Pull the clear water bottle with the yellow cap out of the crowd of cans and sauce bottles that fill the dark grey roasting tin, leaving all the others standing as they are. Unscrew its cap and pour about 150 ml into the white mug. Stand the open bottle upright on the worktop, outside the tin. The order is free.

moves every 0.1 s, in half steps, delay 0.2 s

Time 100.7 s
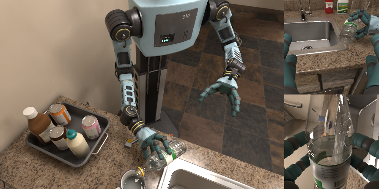C548 R521648301558509419475596493049t520466619i519531616m481531617r481466621e480643421 L577626348446517417416500555112t519566631i519434631m481434631r481566631e632628465

R507492507474498535500e488500504
R506484509474498535500
R506478509474498535500
R507474507474500535500
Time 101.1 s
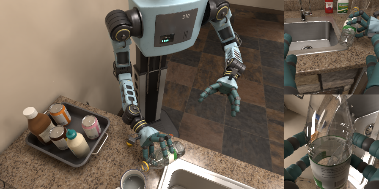C548 R523647302557509418454586477049t520466619i519531616m481531617r481466621e477643422 L577626348446517417416500555112t519566631i519434631m481434631r481566631e632628465

R507470507474500535500
R507468507475500534500
R503468509475500534500
R499470512474500535500
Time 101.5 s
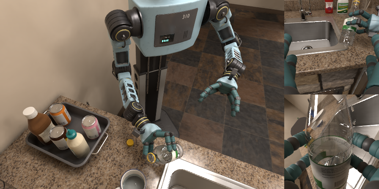C548 R524643303555508417437569465049t520466619i519531616m481531617r481466621e476643423 L577626348446517417416500555112t519566631i519434631m481434631r481566631e632628465

R496474517474502535500
R491476520474502535500
R482482526476506535500
R473488533476508535500
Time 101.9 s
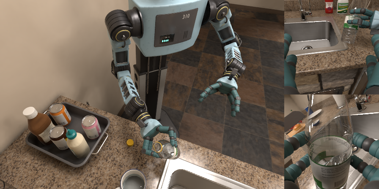C548 R524638305553506415424547456049t520466619i519531616m481531617r481466621e474643424 L577626348446517417416500555112t519566631i519434631m481434631r481566631e632628465

R463498540476512535500
R454506546478514536500
R449514550479516534500
R448522549480516533500
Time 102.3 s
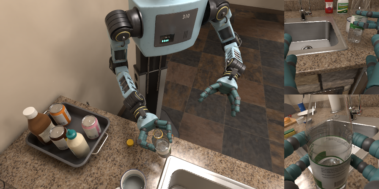C548 R519637311547505412414522455049t520466619i519531616m481531616r481466621e471640431 L577626348446517417416500555112t519566631i519434631m481434631r481566631e632628465

R460536538484512523500
R473546525490508515500
R487538513
hold
